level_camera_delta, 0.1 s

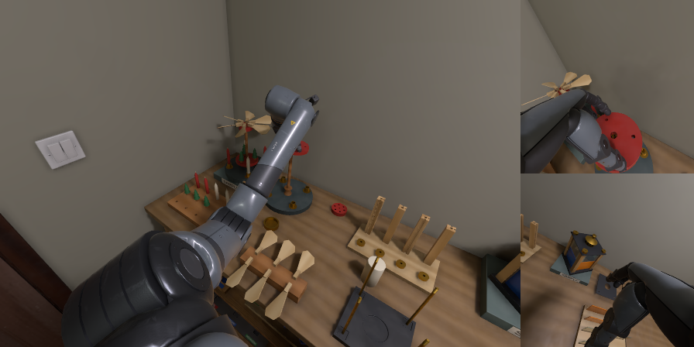R 554 322 0, 0 100 0, 81 0 59, 96, tips 17 -13 122, 29 106 123, 6 107 125, -18 107 121. L 111 383 715, 38 92 8, 30 -4 -95, 51, tips 16 2 124, 27 -87 125, 6 -45 64, -14 -42 57. Base. Head 54 36. Camera 1471, 0 59 81, 100 0 0

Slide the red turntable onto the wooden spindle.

R500500500t500500500 L492504510501499500485t501490501i499509500m500500500r500501500 B500500500 E500500
